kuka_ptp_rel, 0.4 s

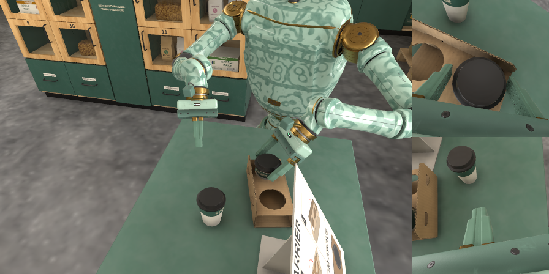R joints 79 10 -54 82 74 -88 -139, 663 31 132, 51 44 -74, 66 -75 1, 0. L joints 62 56 -50 117 -138 72 -6, 572 202 79, 54 -41 -73, -61 -79 -1, 86. Torso joints 231. Base. Camera 1121 464 666, -58 -51 -63, -64 77 -3

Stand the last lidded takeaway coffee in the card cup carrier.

R: PTP_REL {A1 0.00, A2 0.02, A3 -0.01, A4 0.12, A5 0.00, A6 -0.06, A7 0.10}
L: PTP_REL {A1 0.61, A2 2.33, A3 1.22, A4 2.42, A5 1.70, A6 1.24, A7 0.09}
